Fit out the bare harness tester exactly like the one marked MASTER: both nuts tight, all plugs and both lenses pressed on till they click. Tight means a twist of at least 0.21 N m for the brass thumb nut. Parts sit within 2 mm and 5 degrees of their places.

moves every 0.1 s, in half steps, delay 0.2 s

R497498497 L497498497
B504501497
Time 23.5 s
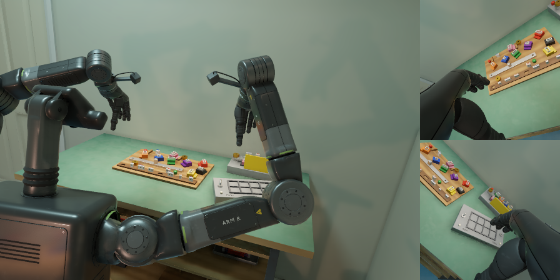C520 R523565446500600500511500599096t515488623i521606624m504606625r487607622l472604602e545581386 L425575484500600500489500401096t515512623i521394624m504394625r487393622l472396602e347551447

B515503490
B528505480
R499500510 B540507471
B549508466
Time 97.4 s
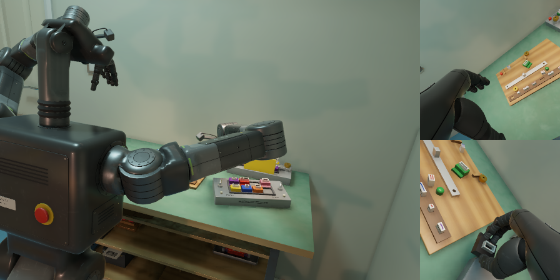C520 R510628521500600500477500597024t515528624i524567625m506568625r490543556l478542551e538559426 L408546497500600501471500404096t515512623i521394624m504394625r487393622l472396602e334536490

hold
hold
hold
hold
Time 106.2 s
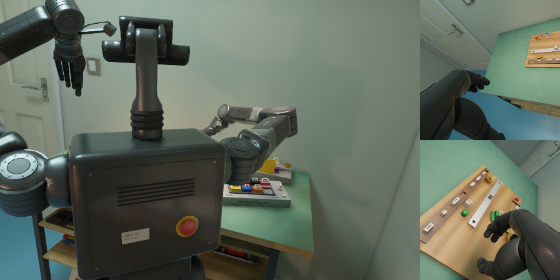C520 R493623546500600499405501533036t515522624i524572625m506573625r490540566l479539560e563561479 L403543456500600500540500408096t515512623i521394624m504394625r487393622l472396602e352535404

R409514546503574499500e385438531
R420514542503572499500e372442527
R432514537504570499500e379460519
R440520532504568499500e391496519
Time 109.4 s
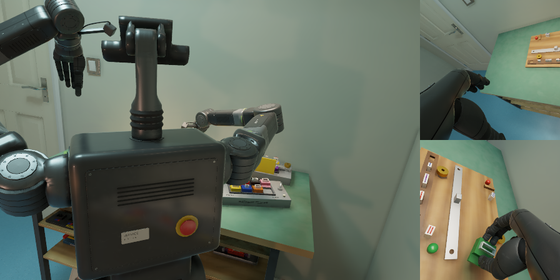C520 R481627551500600500426500568024t515526624i524565626m507566625r490540558l479540553e552561485 L403543456500600500540500408096t515512623i521394624m504394625r487393622l472396602e352535404

R624478421497414501500t502517495m500493498l500501499
R622480420497414501500t502521494i499491497m500492497r500501499
R622484420498414499500t502525492i498488496m500489496r499502499
R622488420498416499500t503529490i498486496m499487495
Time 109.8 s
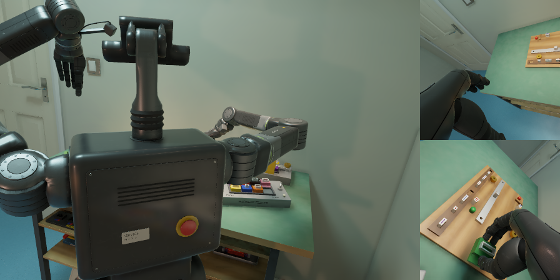C520 R504623537500600501402500518025t515526624i524566626m506566625r490541556l478541551e571569473 L403543456500600500540500408096t515512623i521394624m504394625r487393622l472396602e352535404

R624490421498416499500t503530489i498485495m499487494
R624492419496416499500t503531489i498484495m499486494
R624494419496412499500t503530489e525492471
R624498421497410497500t503528490i498485496m500487495e523492470
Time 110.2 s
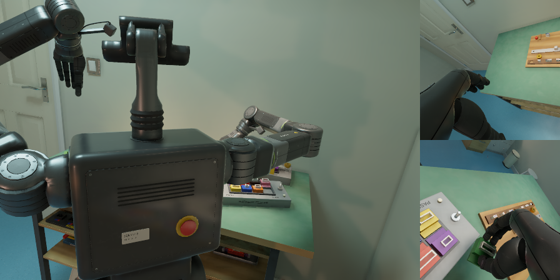C520 R528621521499600502408500462024t515527624i524565625m506566625r490543556l478542551e580571465 L403543456500600500540500408096t515512623i521394624m504394625r487393622l472396602e352535404

R622504420499406497500t498486505i501508503m501507504r500498505l501499504e527494467
R608508430497412497500r500497510l501498509
R570506453496438499500l501498508
R529502478496470499500
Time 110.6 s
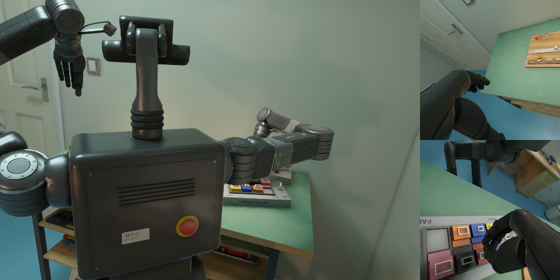C520 R552622506499600502447501415001t516542621i523558624m506558623r490542558l478541553e585570458 L403543456500600500540500408096t515512623i521394624m504394625r487393622l472396602e352535404

hold
R498498499
R498498499500500500500
hold
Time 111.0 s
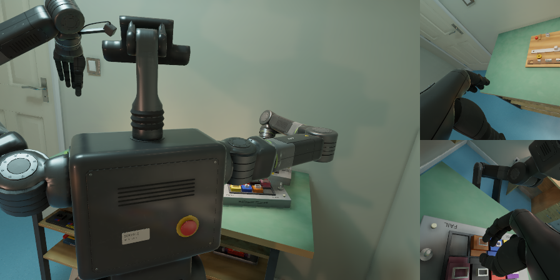C520 R558622502499600500465500406018t515530624i523563626m507564625r490540566l479539560e587570455 L403543456500600500540500408096t515512623i521394624m504394625r487393622l472396602e352535404

R499496497
R499484497500504500500
R497470501500506500500
R495464509500514500500e497486503 Le502500501
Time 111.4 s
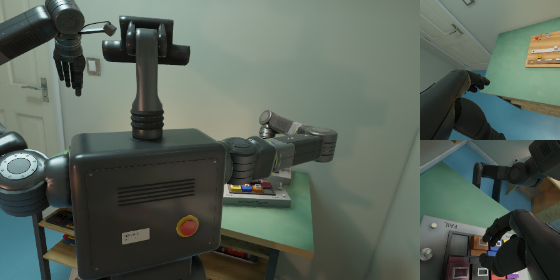C520 R558622502499600500465500406018t515530624i523563626m507564625r490540566l479539560e587570455 L403543456500600500540500408096t515512623i521394624m504394625r487393622l472396602e352535404

R486474529500534500500e492482512
R478488543500550500500
R482512538500548500500
R488524521501532498500
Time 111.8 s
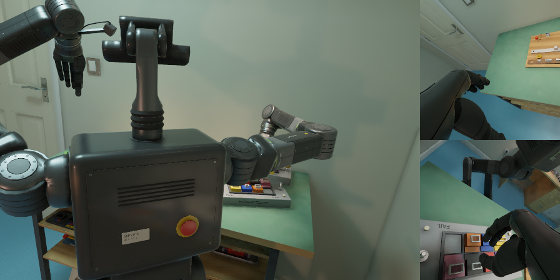C520 R556617506498600501450500413018t515530624i523563626m507564625r490540566l479539560e586568456 L403543456500600500540500408096t515512623i521394624m504394625r487393622l472396602e352535404

R495518507
R498506499
hold
hold
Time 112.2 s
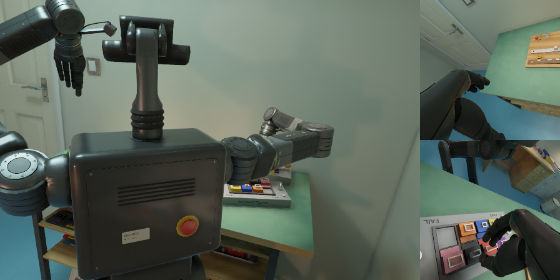C520 R555620510500600501434500424018t515530624i523563626m507564625r490540566l479539560e585568458 L403543456500600500540500408096t515512623i521394624m504394625r487393622l472396602e352535404

hold
Rt500497501i500504501m500499499
Rt500487502i499516502m499489490
Rt500472502i496530502m499479472
Rt500464499i496534499m499481457
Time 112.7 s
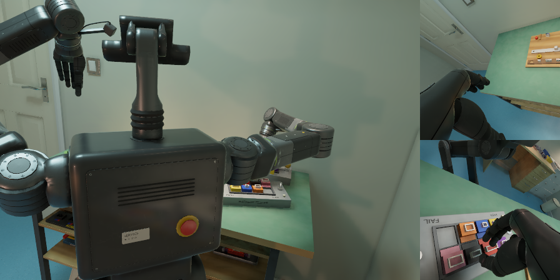C520 R555621510499600501435500424020t515529625i523565626m506563625r490540566l479539560e585568457 L403543456500600500540500408096t515512623i521394624m504394625r487393622l472396602e352535404

Rt500469497i493527496m501491463
Rm501499480
Rm501500493
Rm500501495
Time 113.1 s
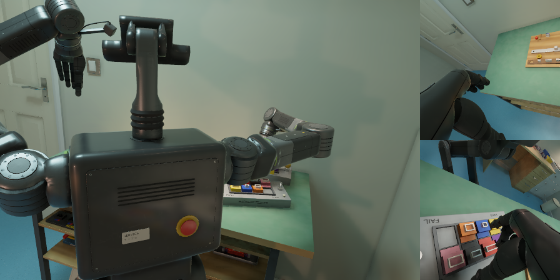C520 R555621510499600501435500424065t515492624i518602625m506542581r490540566l479539560e585568457 L403543456500600500540500408096t515512623i521394624m504394625r487393622l472396602e352535404

Rm500501496
hold
hold
hold
